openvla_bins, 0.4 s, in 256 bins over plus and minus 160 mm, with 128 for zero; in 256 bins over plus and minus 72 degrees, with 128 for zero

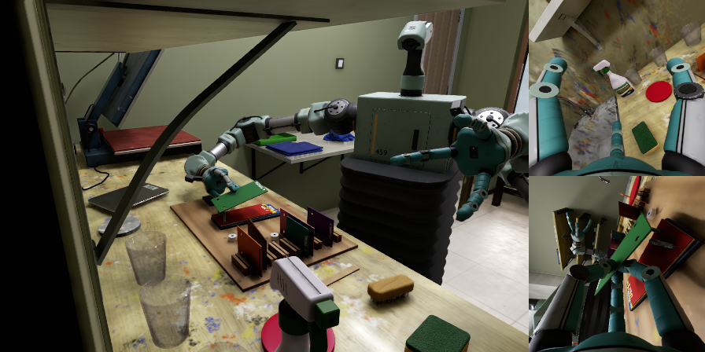R -90 48 985, 59 32 -74, 18 85 50, 0, tips 0 -9 146, 6 4 146, -5 4 146. L 279 -17 536, -88 24 -41, -45 -13 88, 142, tips 0 82 147, 71 -41 147, -71 -41 147. Base. Camera 445, -1 -95 -32

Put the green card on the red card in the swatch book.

129 133 127 125 129 128 2 128 128 128 128 128 128 128 128 128 128 128 128 128 128 128 255 128 128 128 128 128 128 128 128 128 128 128 128
